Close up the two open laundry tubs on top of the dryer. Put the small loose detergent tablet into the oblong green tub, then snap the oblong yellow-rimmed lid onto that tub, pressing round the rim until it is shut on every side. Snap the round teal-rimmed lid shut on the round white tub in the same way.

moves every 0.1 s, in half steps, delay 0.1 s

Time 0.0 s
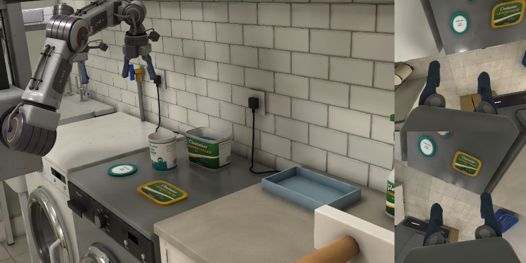C518 R452572609497599510595506470072e417531558 L398584668507600495519494402072e339529650

hold
B500500497
B500501488
B500503477
B500505465
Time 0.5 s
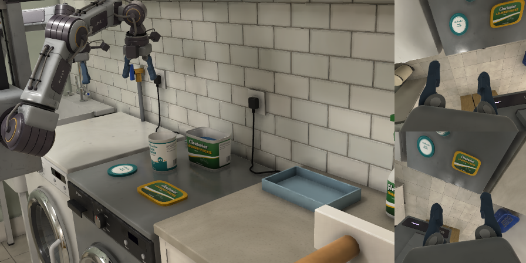C518 R453572607497599510595506468072e417531557 L400584667507600495517494402072e340529651

B500506454
B500507444
B500508436
B500509429
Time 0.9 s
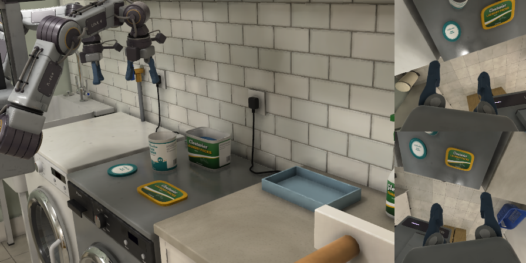C518 R456571595498599510589506455072e414531551 L413584661506600494503494400072e350529654

B501509425
B501510422
B500510421
B500510421
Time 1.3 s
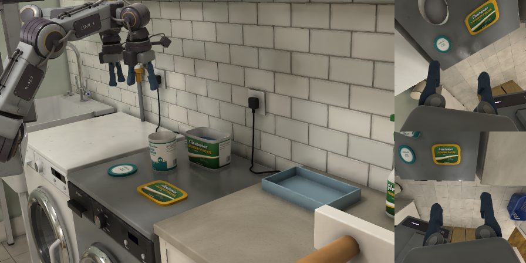C518 R458571575501599510577506436072e407531542 L431584650505600493480494402072e367529656

B500509424
B501509429
B501508435
B500507442
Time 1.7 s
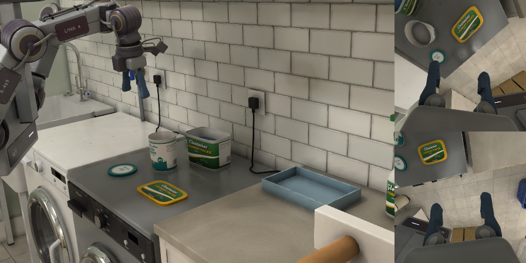C518 R455571556503599510561506421072e398531534 L445584634503600492459494409072e384529654

B500506452
B500505462
B500503473
B500502485
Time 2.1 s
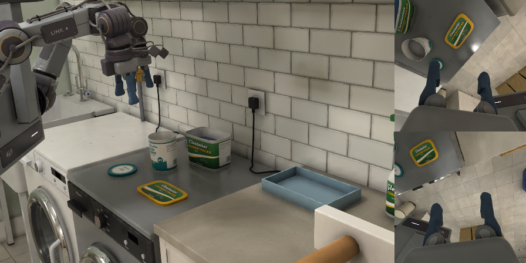C518 R451571544504599510549506413072e391531531 L452584624502600492447494415072e396529651

hold
hold
hold
hold
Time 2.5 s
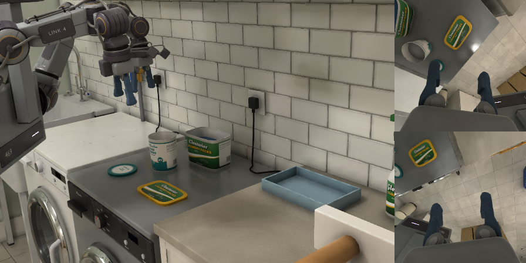C518 R451572543504599509548506412072e390531530 L452584622502600492446494416072e398529651

hold
L509522536501488492492
L519544569504474484500
L525562596505466478500
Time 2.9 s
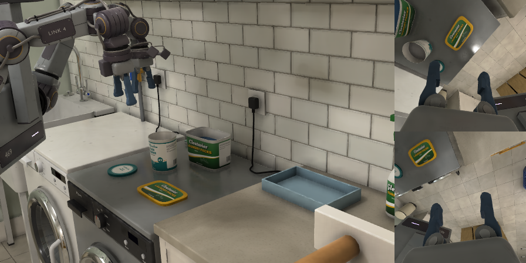C518 R451571543504599509548506412072e390531530 L453586625504600492449496414072e397529652

L527564601505464476500
L527564601506464475500
L528564603508462475500
L528564603508462475500
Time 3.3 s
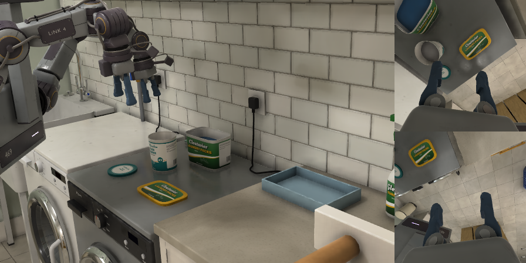C518 R451571543504599509548506412072e390531530 L458597643519598498469504405064e396536667

L526564603508462475500
L526564603506462475500
L526564605506462475500
L526564605507462477500
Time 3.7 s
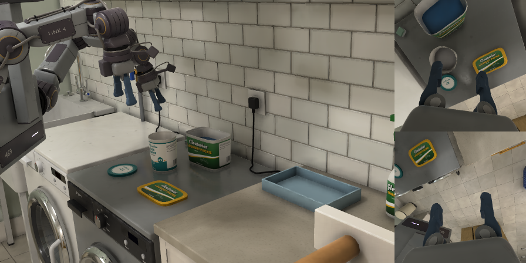C518 R451572543504599509548506412072e390531530 L463608661533594507492510401064e394544678

L526564603507462477500
L526564605508462475500
L526564605508462475500
L524564606508464475500
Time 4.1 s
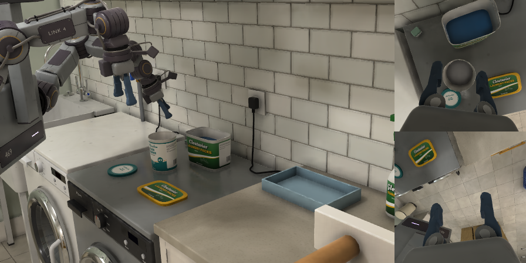C518 R451571543504599509548506412072e390531530 L467620679543588519516513402064e393553686

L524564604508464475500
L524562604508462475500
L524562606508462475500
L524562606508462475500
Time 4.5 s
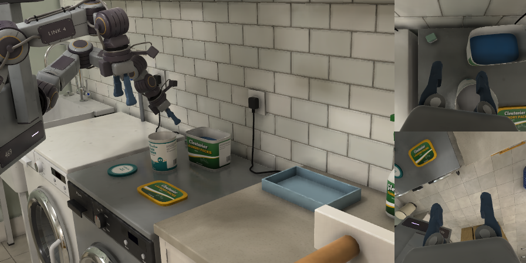C518 R451572543504599509548506412072e390531530 L472631697549581532539512409064e392562690

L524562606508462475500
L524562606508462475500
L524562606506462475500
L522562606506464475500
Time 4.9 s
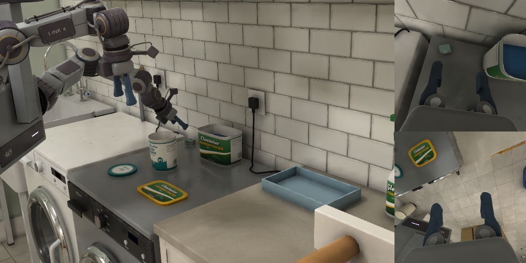C518 R451572543505599509548506412072e390531530 L476642716551572547561508421064e396570691

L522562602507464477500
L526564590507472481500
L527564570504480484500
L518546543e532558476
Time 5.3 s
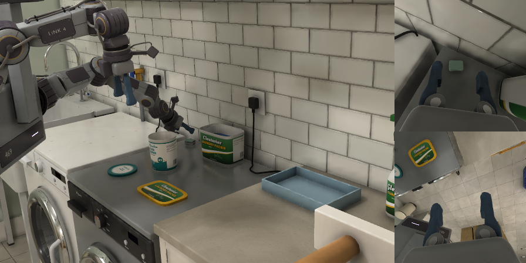C518 R451572543505599509548506412072e390531530 L480653733549564559576502435064e407578687

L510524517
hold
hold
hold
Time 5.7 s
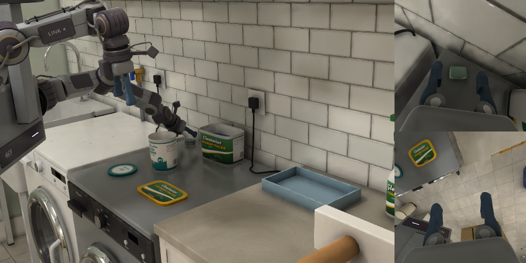C518 R451572543504599509548506412072e390531531 L482658737549562561578500437064e411586684

L503514505
L507530511502498500500e510540487
L510540514
L509540511
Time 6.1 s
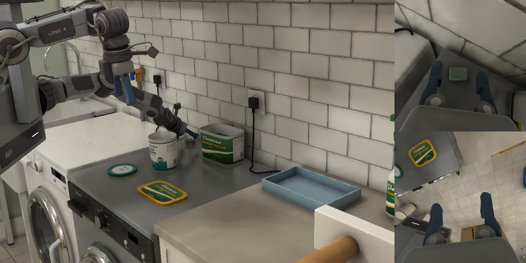C518 R451571543504599509548506412072e390531531 L482661738549562561578500438064e412589683

L505534507
L502524502
L500514500
hold
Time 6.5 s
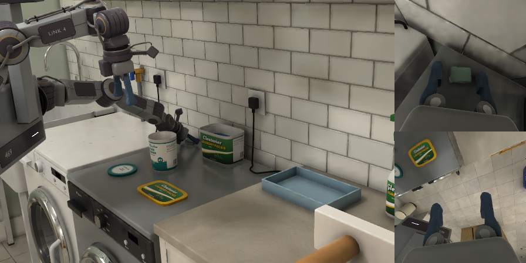C518 R451572543504599509548506412072e390531530 L483666739549562562578500438064e415597679

L500502502
hold
hold
L500500500500500500473e495506505
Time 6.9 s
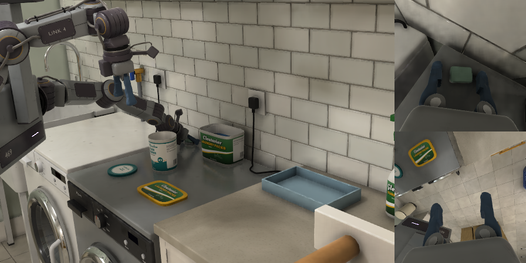C518 R451572543504599509548506412072e390531530 L483667739549562562578500438064e415598679

hold
hold
hold
hold
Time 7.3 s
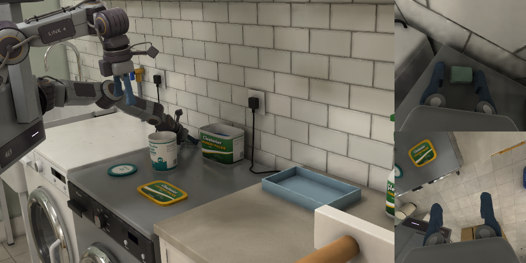C518 R451572543504599509548506412072e390531530 L483667739549562562578501438052e414598679

hold
L500500500500498500493
hold
hold
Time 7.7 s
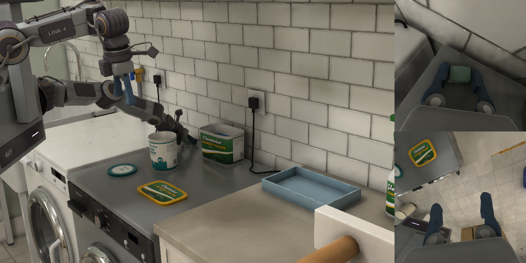C518 R451572543504599509548506412072e390531530 L483667739548562562579501438041e414598679

hold
hold
L500454500500502500500
L501410494
L507380479
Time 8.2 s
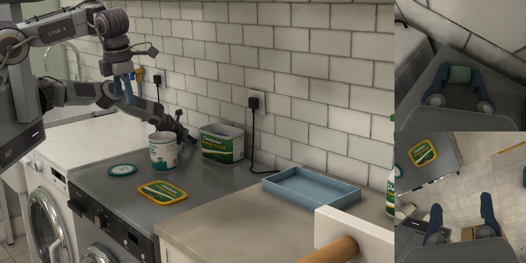C518 R451572543504599509548506412072e390531530 L483665739548562562579501438041e414597680

L511380461500502500500
L519390438498504500500
L525400423498506502500
L531416407495512507500
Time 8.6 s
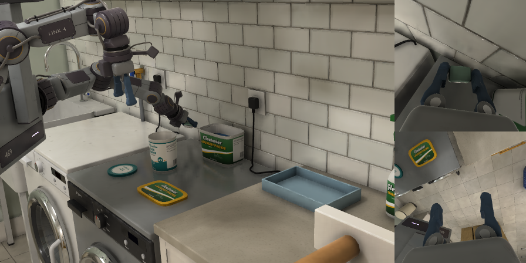C518 R451572543504599509548506412072e390531530 L485645733549562561578500437041e407582687

L537434392492520511500
L541454380490528515500
L541470374487534518500
L542482373485536520500
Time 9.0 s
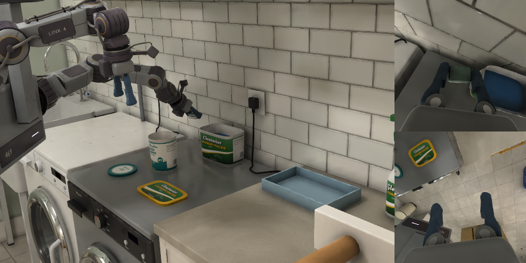C518 R451572543504599509548506412072e390531530 L491632716552566554571501429041e407574686

L542486369483538522500
L542488369483540522500
L540488374483538520500
L526492411488526514500
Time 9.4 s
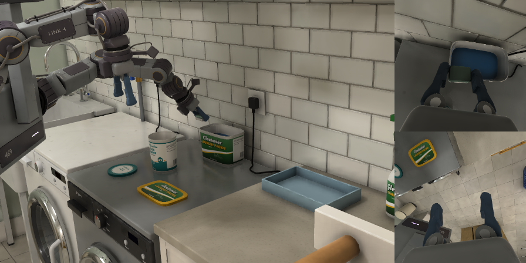C518 R451572543504599509548506412072e390531530 L498629693553577535553502415041e414570679

L512496455495514507500
hold
hold
hold
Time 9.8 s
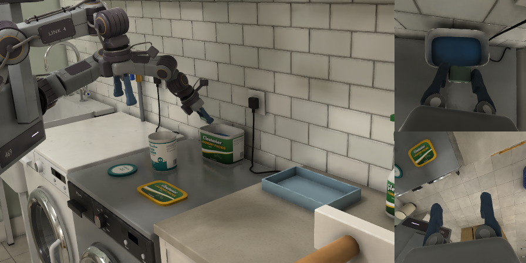C518 R451572543504599509548506412072e390531530 L502628682552582525543501410041e418568674

L519522511
L535546523498500500500
L548564533
L550566535
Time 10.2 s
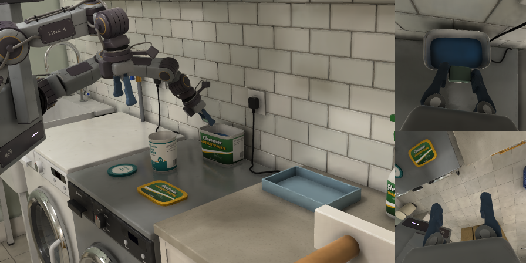C518 R451572543504599509548506412072e390531530 L504632684552582525542500409041e420571672

L546564533500498498500
L541562536500496498500e544602413
L535546523500498498500e531604420
Le516576446
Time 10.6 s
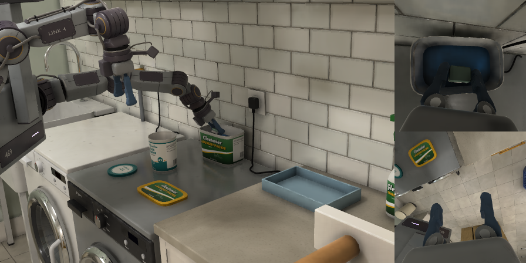C518 R451572543505599509548506412072e390531530 L512643690551582524544499410041e429584660

L513504496502504498500
hold
hold
hold
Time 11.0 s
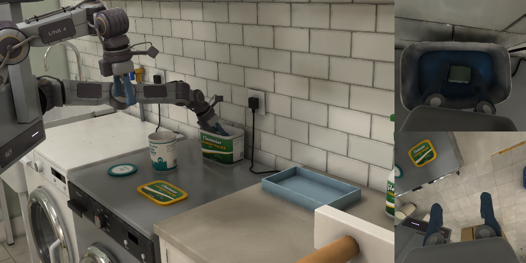C518 R451572543504599509548506412072e390531530 L515646691552582524543500410041e431593653

L500500500500500500513
hold
hold
hold
hold
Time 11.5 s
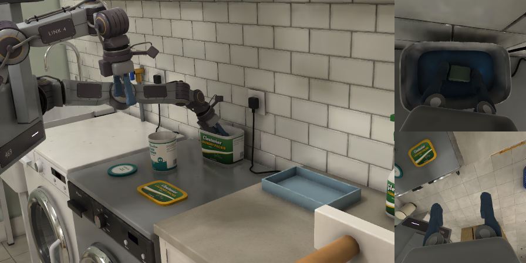C518 R451572543504599509548506412072e390531530 L515646691552582524543500410046e431593653

hold
hold
hold
L500484502e497484506
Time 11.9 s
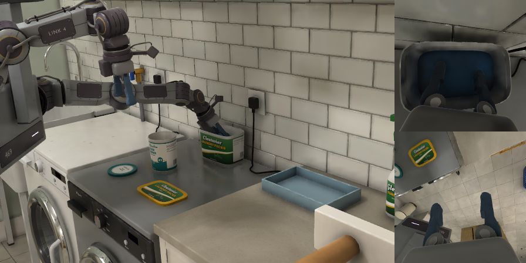C518 R451572543504599509548506412072e390531530 L515646691552582524543500410054e431593653

L500450500e500450514
L500420500e495422522
L494404497
L481406493
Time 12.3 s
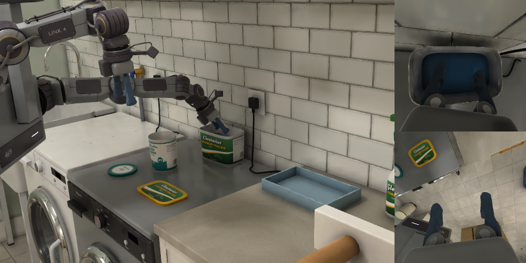C518 R451572543504599509548506412072e390531530 L515639691552582524543500410054e431586655

L462414485
L458430480
L470458484
hold
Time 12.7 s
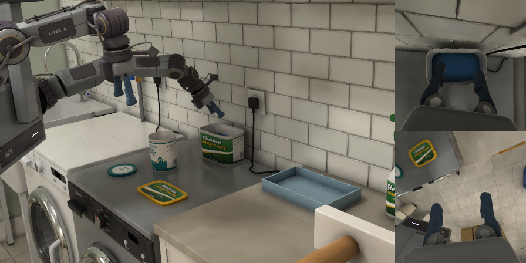C518 R451572543504599509548506412072e390531530 L510624689553581525543500410054e425570664

L496498497
hold
hold
hold
hold
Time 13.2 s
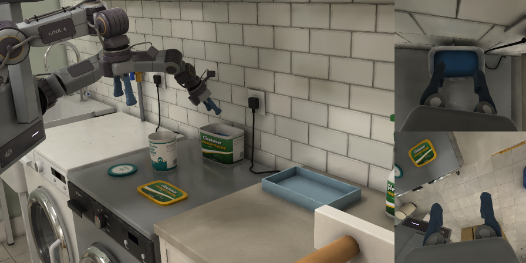C518 R451572543504599509548506412072e390531530 L509622688552582524543500410054e423567666

B496496505
B488487515
B479477527
B471468537
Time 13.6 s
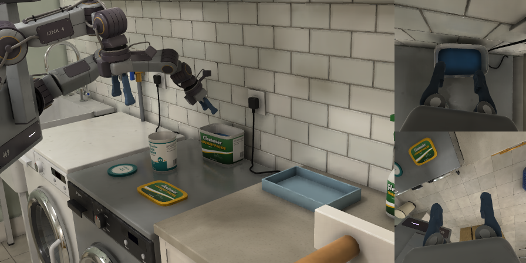C518 R448571543504599509550506414072e389531529 L503621690551582526545500411054e419567665

B465461545
B461455552
B459451555
B458451556
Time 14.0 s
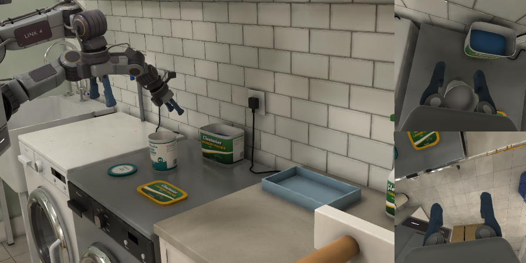C518 R435572541503599510562506422072e379531520 L468622695547582533557500418054e392567659

L500500498 B460453554
B463457550
B468462543
B474470534
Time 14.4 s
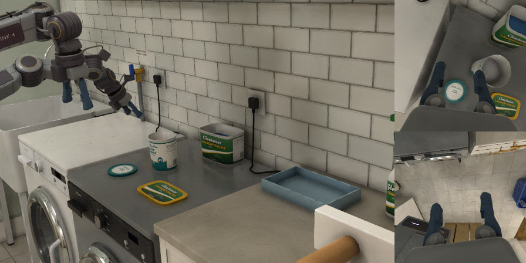C518 R421572537501599510573506432072e369531507 L430622693542582540569500428054e359567647

B482480524
B491490513
hold
hold
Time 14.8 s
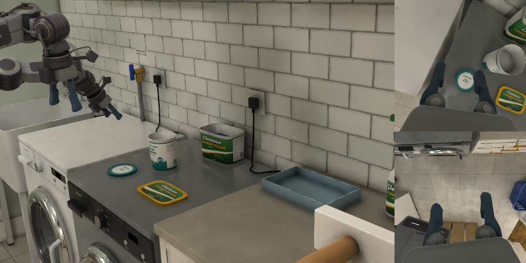C518 R416572535501599510577506437072e365531500 L415622691539582542574500432054e344567638

hold
hold
hold
hold
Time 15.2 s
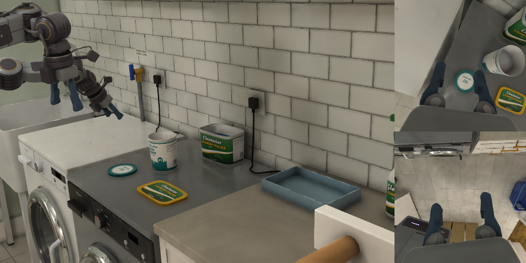C518 R417572535501599510577506437072e365531501 L416622692539582542574500432054e345567639

L513506482510512503477
L524514461520526505500
L534520444525536506500
L534522442527538506500
L536520442527538508500
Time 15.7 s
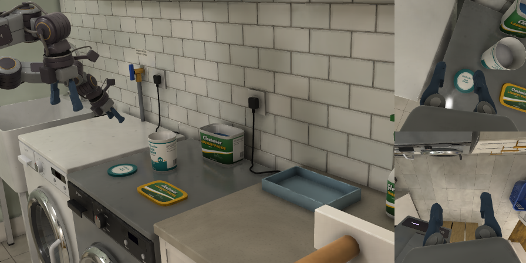C518 R417572535501599510577506437072e365531501 L419624686542579545565508424049e344566639

L536520442527538508500
L536520440529538508500
L536522442529538506500
L536522442527538506500
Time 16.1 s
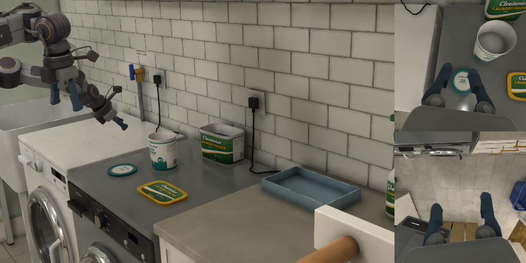C518 R417572535501599510577506437072e365531501 L426627676549573547545525414031e345566638

L536522442527536508500
L534520442527536508500
L534520440527538508500
L534520440527538506500
